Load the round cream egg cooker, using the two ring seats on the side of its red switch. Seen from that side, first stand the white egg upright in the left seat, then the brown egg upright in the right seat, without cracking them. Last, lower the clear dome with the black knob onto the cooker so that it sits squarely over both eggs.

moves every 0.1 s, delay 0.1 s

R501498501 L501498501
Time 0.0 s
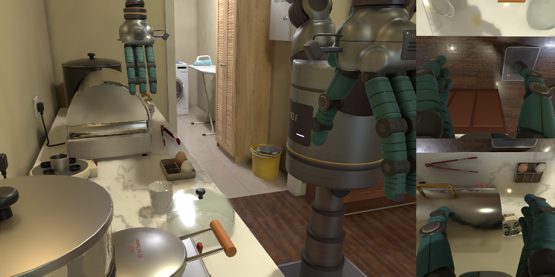C517 R430550592501600500530500405202t500381732i537616735m500616735r463616735e512393623 L562550393500600500471500596202t500620732i537383734m500383734r463383734e614379448

R501498501i500504499r500504499
Ri500517493r500517493
R501499501i500527487r500527487
Ri500531483r500531483
Ri500522486r500522486
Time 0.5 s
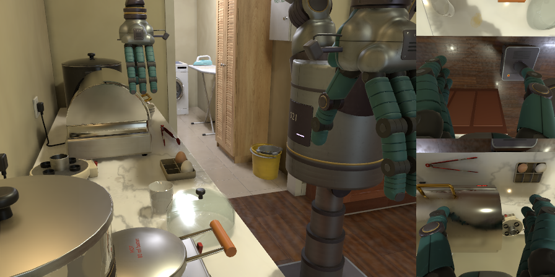C517 R430550592501600500530500405202t500381732i537639725m500616735r463639725e512393623 L562550393500600500471500596202t500620732i537383734m500383734r463383734e614379448

Ri500519485r500519485
Ri500513489r500513489
hold
hold
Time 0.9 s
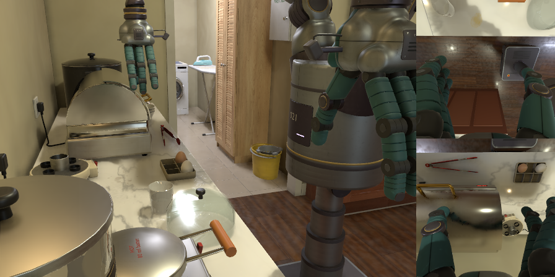C517 R430550592501600500530500405202t500380732i537662708m500616735r463662708e512393623 L562550393500600500471500596202t500620732i537383734m500383734r463383734e614379448

Li500497499r500497499
Li500483493r500483493
Li500472487r500472487
Li500464478r500464478
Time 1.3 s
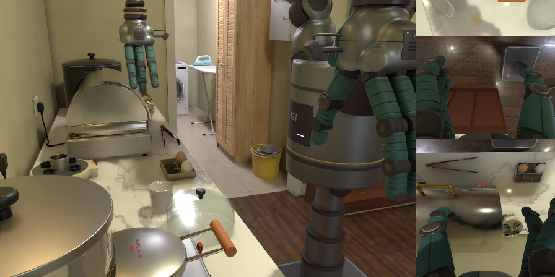C517 R430550592501600500530500405202t500381732i537664707m500616735r463664707e512393623 L562550393500600500471500596202t500620732i537372730m500383734r463372730e614379448

Li500474482r500474482
Li500481485r500481485
hold
hold
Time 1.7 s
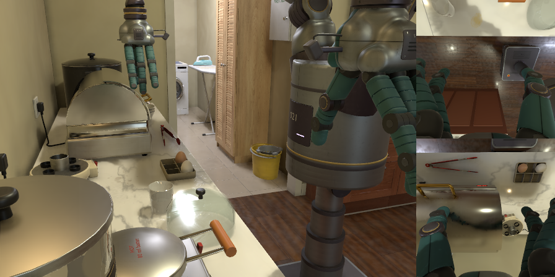C517 R430550592501600500530500405202t500381732i537664707m500616735r463664707e512393623 L562550393500600500471500596202t500620732i537338708m500383734r463338708e614379448

Lt500499500m500501500
R501496501t500506500m500494500 Lt500494500m500506500
R501493501t500512500m500489500 Lt500489500m500512500
R501490501t500511500m500489500 Lt500489500m500512500
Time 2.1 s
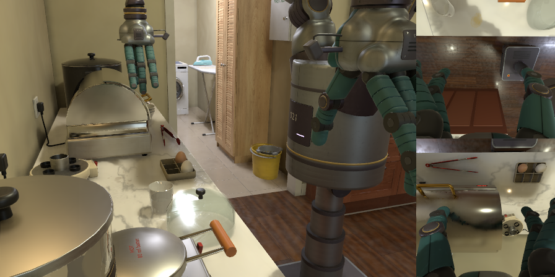C517 R430549592501600500530500405199t500385732i537664707m500612735r463664707e513393623 L562550393500600500471500596199t500615732i537336706m500388735r463336706e614379448

R501489501t500509499m500489499 Lt500491500m500511500
R501490501t500507499m500489499 Lt500493500m500511500
R502492500t500506500m500489500 Lt500494500m500511500
R504495497500501500500t500507500m500488500 Lt500494499m500511499
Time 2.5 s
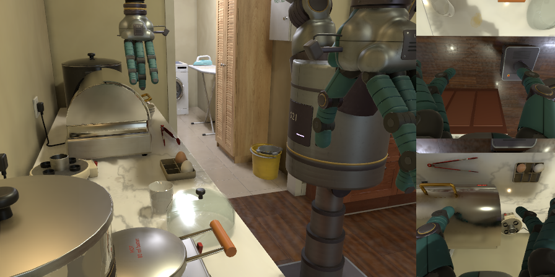C517 R430545592500600500530500405171t500397732i537664707m500596734r463664707e515391624 L562550393500600500471500596171t500604733i537336706m500404735r463336706e614379448

R507498493500502500500t500507500m500487500 Lt500493499m500511500
R512499487500503500500t500508500m500488500 Lt500492499m500512500
R518499480500504499500t500508500m500488500 Lt500491500m500513500
R523498473500505499500t500509499m500488500 Lt500491500m500512500
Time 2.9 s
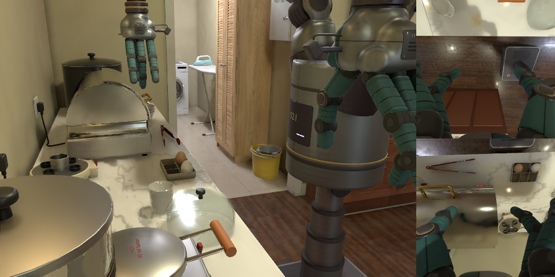C517 R433545587500600500526500403147t500405732i537664707m500581734r463664707e516389622 L562550393500600500471500596148t500595732i537336706m500419735r463336706e614379448

R526498468500506500500t500509500m500488500 Lt500491500m500512500
R528498466500506499500t500510500m500488500 Lt500491500m500512500
R529499466500506499500t500510500m500488500 Lt500490500m500512500
R528499466499506499500t500510500m500488500 Lt500489500m500512500
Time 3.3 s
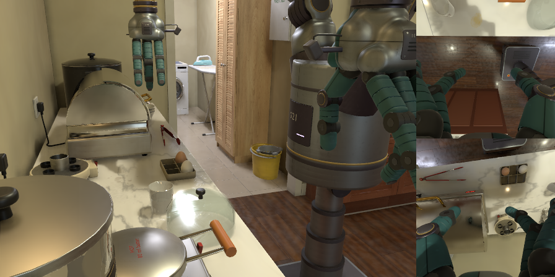C517 R445545573501600501517501401121t500416732i537664707m500565734r463664707e520385615 L562550393500600500471500596122t500585732i537336706m500434734r463336706e614379448

R528500466499506498500t500511500m500488500 Lt500489500m500512500
R528505466499506498500t500511500m500489500 Lt500489500m500510500
R528514466499506499500t500510500m500495500 Lt500490500m500505500
R528526466499506499500t500511500m500496500 Lt500489500m500503500
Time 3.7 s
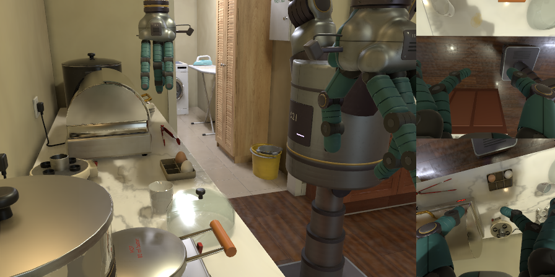C517 R457547558501600500506500400095t500428732i537664707m500551734r463664707e522384607 L562550393500600500471500596096t500572732i537336706m500448735r463336706e614379448

R528535466499506499500t500512500 Lt500488500
R528540467499506499500t500512500 Lt500488500
R527541467499506499500t500512500 Lt500500499m500501500
R525541470499505499500t500502499i500499501m500494499r500499501 Lt500495499i500504503m500512498r500504503
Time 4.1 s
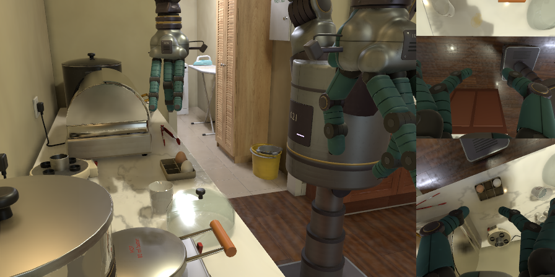C517 R469563543503600501495501400079t500442732i537664707m500549735r463664707e516390591 L562550393500600500471500596081t500559732i537336706m500449735r463336706e614379448

R522541475498504500500t500510498i500493506m500481496r500493506 L501498502t500497500i500499500m500501500r500499500
R517541482498503500500t500503500i500501500m500501500r500501500e486523465 Lt500495500i500499499m500497500r500499499
R511540488498502500500r500502498e485525469 Lt500495501m500494501
R505536494e484524478
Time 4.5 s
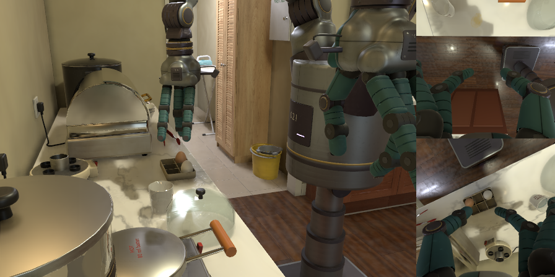C517 R478582533504600501489501401065t500449731i537662709m500542733r463662709e510399574 L562550393500600500471500596076t500556732i537336707m500451734r463336707e614379448

R502530499e485522485 Lt500498500
R501519502e489515493
R501508502499500501500e493508498
R500501501e497503499
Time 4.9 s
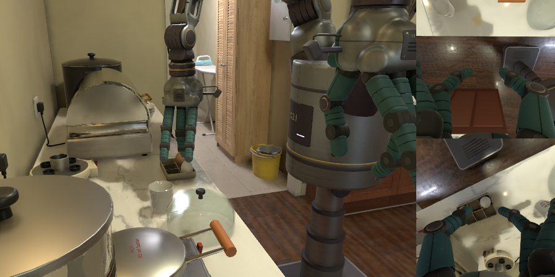C517 R479594531504600500488501401072t500448732i537664707m500548734r463664707e506406569 L562550393500600500471500596075t500553732i537336706m500450735r463336706e614379448

hold
hold
hold
hold
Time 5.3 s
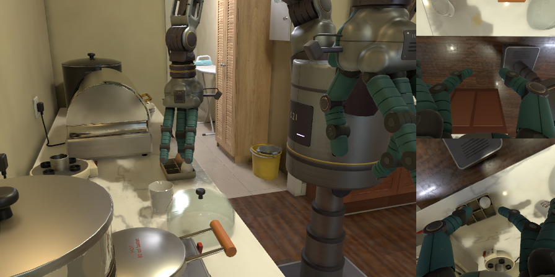C517 R479594531503600500488500401072t500448732i537664707m500548734r463664706e506406569 L562550393500600500471500596075t500553732i537336706m500450735r463336706e614379448

hold
R501498502 L501497502
R501497503 L501496503
hold
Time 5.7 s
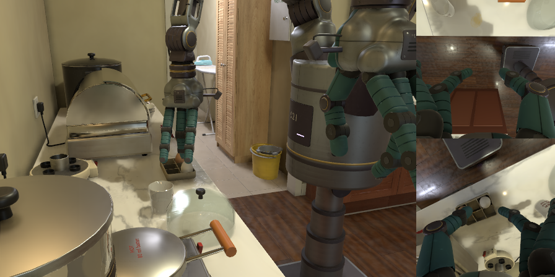C517 R479594531503600500488500401072t500448732i537664707m500548734r463664706e506405570 L562549393500600500471500596075t500553732i537336706m500450735r463336706e614378448

hold
L501498502
hold
R501499501t500503500m500497500
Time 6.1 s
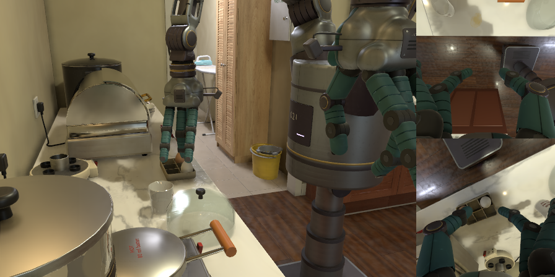C517 R479593532503600500488500401072t500448732i537664707m500548734r463664706e506405570 L562549394500600500471500596075t500553732i537336706m500450735r463336706e614378449

R501503501t500505500m500496500
R501508501t500505500m500496500
R501515501t500505500m500496500
R501520500t500505500m500496500
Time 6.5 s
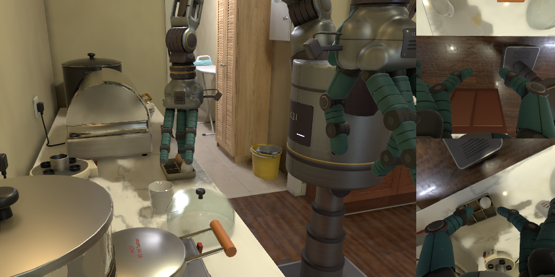C517 R479596531504600500488500401064t500452732i537664707m500544734r463664706e505408568 L562549394500600500471500596075t500553732i537336706m500450735r463336706e614378449

R501523500t500501500m500500501
R501522501t500508498i500496504m500489498r500496504
R501515501t500502500i500501500m500498500r500501500
R501508501t500508498i500497503m500489497r500497503
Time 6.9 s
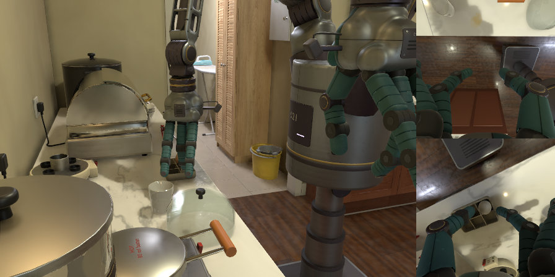C517 R479607531504600500488501401051t500458731i537663708m500538734r463663708e501416563 L562549394500600500471500596075t500553732i537336706m500450735r463336706e614378449

R501503501t500499501i500501499m500503501r500501499
hold
Rr500504496
hold
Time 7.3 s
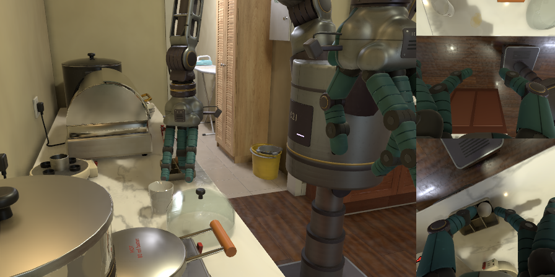C517 R479608531504600500488500401051t500459732i537662709m500538734r463661710e501416563 L562549394500600500471500596075t500553732i537336706m500450735r463336706e614378449

Rt500498500r500504496
R501499502t500502500m500498500r500504496
Rt500504500m500495500r500504496
R501500501
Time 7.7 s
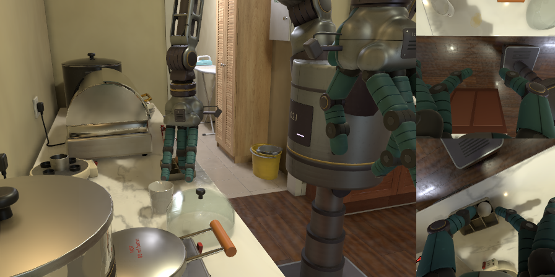C517 R479608531503600500488500401051t500459732i537662709m500538734r463660710e501416563 L562549394500600500471500596075t500553732i537336706m500450735r463336706e614378449

Rt500504500m500495500
Rt500504500m500496500
Rt500504500m500496500
Rt500505500m500496500
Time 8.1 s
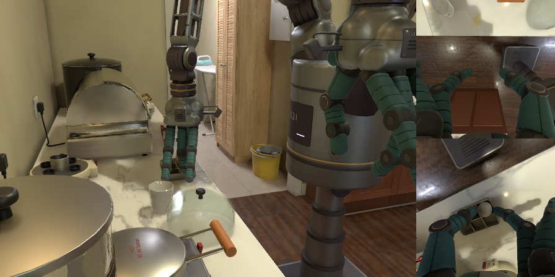C517 R479608531504600500488501401041t500463732i537662709m500532734r463659711e501417562 L562549394500600500471500596075t500553732i537336706m500450735r463336706e614378449

Rm500496500
Rt500505500m500501500
Rt500501500m500501500
Rt500503499i500501499m500494498r500504497
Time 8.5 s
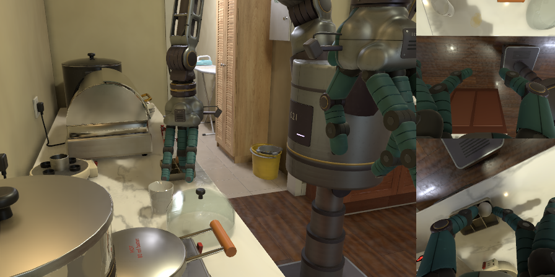C517 R479608531504600500488501401037t500466732i537662709m500531735r463659711e501417562 L562549394500600500471500596075t500553732i537336706m500450735r463336706e614378449

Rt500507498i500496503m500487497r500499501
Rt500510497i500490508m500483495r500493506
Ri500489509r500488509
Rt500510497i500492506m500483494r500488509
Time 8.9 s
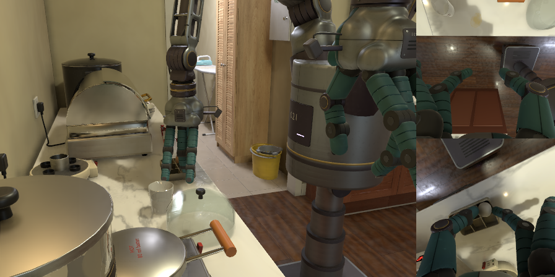C517 R479608531503600500488500401034t500467731i537651718m500529735r463656714e501417562 L562549394500600500471500596075t500553732i537336706m500450735r463336706e614378449

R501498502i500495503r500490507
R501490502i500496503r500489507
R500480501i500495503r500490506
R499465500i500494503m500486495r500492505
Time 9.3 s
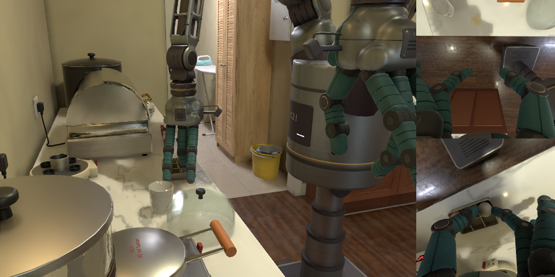C517 R479606531503600500488500401031t500468731i537644723m500527734r463641724e502413564 L562549394500600500471500596075t500553732i537336706m500450735r463336706e614378449

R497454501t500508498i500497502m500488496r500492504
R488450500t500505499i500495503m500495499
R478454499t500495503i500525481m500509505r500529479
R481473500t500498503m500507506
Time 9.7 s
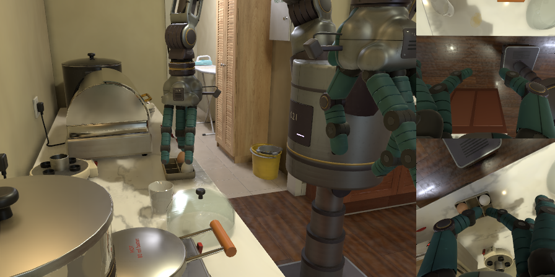C517 R475587530502600499488499401006t500477729i537639726m500512729r463633729e508401575 L562549394500600500471500596075t500553732i537336706m500450735r463336706e614378449

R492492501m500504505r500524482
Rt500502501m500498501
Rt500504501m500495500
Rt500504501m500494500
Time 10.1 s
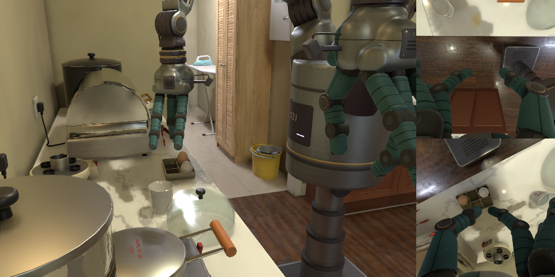C517 R472583530504600500488500401014t500475732i537663707m500518735r463664707e508401576 L562549394500600500471500596075t500553732i537336706m500450735r463336706e614378449

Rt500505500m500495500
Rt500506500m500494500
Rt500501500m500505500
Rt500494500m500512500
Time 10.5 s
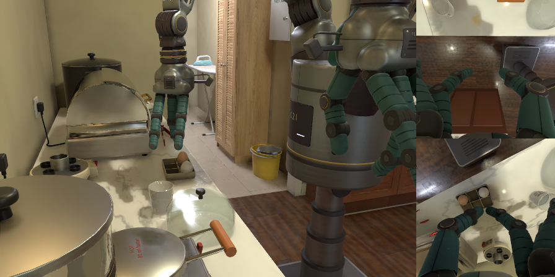C517 R472583530503600500488500401002t500481732i537664707m500511735r463664707e508401576 L562549394500600500471500596075t500553732i537336706m500450735r463336706e614378449

Rt500487500m500517500
R502499502500499500500t500483500m500518500
R504499502500498500500t500482500m500517500
R505498501500498500500m500512500
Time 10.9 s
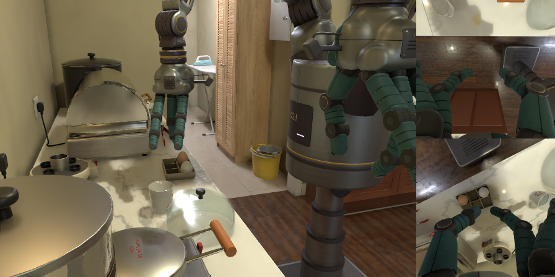C517 R472583530504600500489500401035t500467732i537664707m500531735r463664707e508401576 L562549394500600500471500596075t500553732i537336706m500450735r463336706e614378449

R505498501500497500500
R506498501500497500500
R506499502500497500500
R506499501499497500500
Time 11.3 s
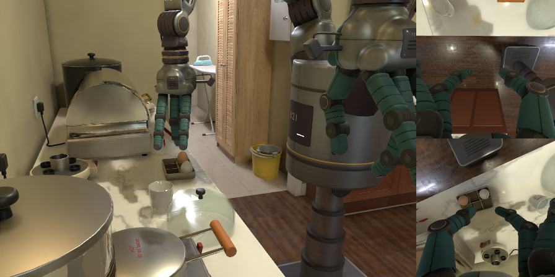C517 R474583530504600500493500400054t500458732i537664707m500540735r463664707e508400576 L562549394500600500471500596075t500553732i537336706m500450735r463336706e614378449

R506499501499497500500
R506499502500496500500
R506500502500496499500
R506507502500497499500
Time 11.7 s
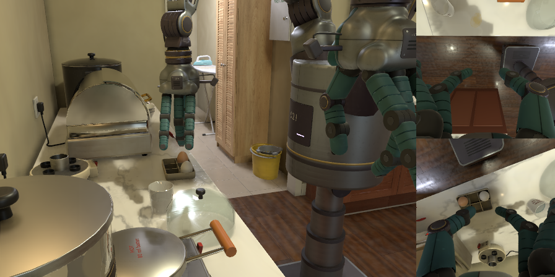C517 R476583530504600500499500400054t500458732i537664707m500540735r463664707e508400577 L562549394500600500471500596075t500553732i537336706m500450735r463336706e614378449

R505516502500497500500
R505523502500497500500
R505526501500497500500
R504526501
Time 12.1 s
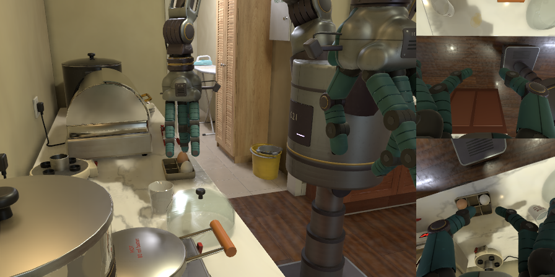C517 R478591530505600500504500400054t500458732i537664707m500540735r463664707e504406572 L562549394500600500471500596075t500553732i537336706m500450735r463336706e614378449

R503526501499499501500
R502525502499499501500
R502524502
R501517501
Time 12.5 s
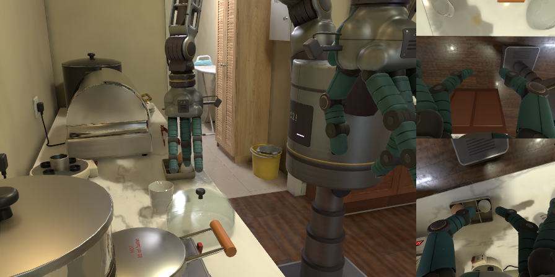C517 R479604530505600500506500400054t500458732i537664707m500540735r463664707e500415566 L562549394500600500471500596075t500553732i537336706m500450735r463336706e614378449

R501509502
R500502501
hold
hold
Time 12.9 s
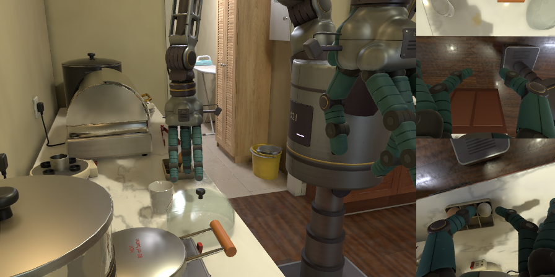C517 R479608530504600500506500400054t500458732i537664707m500540735r463664707e499417565 L562549394500600500471500596075t500553732i537336706m500450735r463336706e614378449

hold
R501499501t500503500m500497500
Rt500506500m500495500
Rm500495500
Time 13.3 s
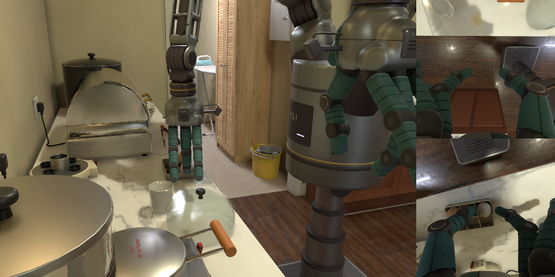C517 R479608530504600500506500400049t500460732i537664707m500537735r463664707e500417565 L562549394500600500471500596075t500553732i537336706m500450735r463336706e614378449

R500499501t500506500m500495500
Rt500506500m500495500
Rt500506500m500495500
Rt500500499m500495500
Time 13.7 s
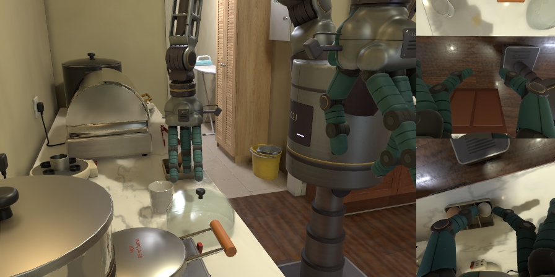C517 R479608530504600500506500400036t500467732i537664707m500531735r463664707e499417565 L562549394500600500471500596075t500553732i537336706m500450735r463336706e614378449

Rt500498500m500495500
Rm500499500
Rt500506499i500498502m500495498r500498502
Rt500510497i500491507m500489496r500491508
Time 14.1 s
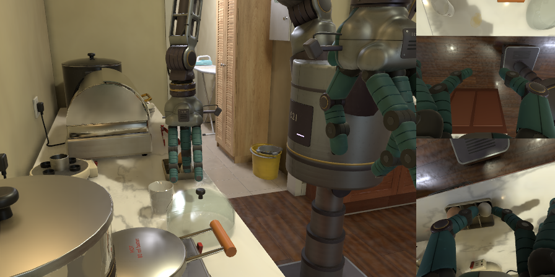C517 R479608530504600500506500400034t500466732i537664707m500528735r463664707e499417565 L562549394500600500471500596075t500553732i537336706m500450735r463336706e614378449

Rt500513496i500490508m500485494r500490508
Ri500490508r500490508
Ri500490507m500485495r500490508
R501497502i500490507r500490507
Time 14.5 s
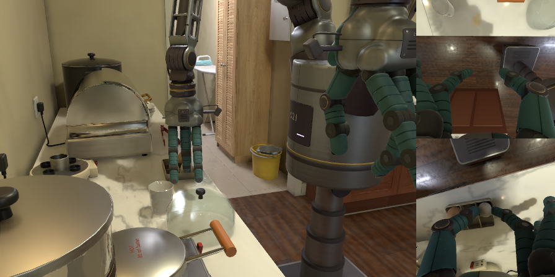C517 R479608530504600500506500400031t500468731i537651717m500527734r463652717e499417565 L562549394500600500471500596075t500553732i537336706m500450735r463336706e614378449

R501489502i500489507r500489507
R501478501i500489507r500492505
R500464501i500489506r500490506
R496454501i500489506r500490505
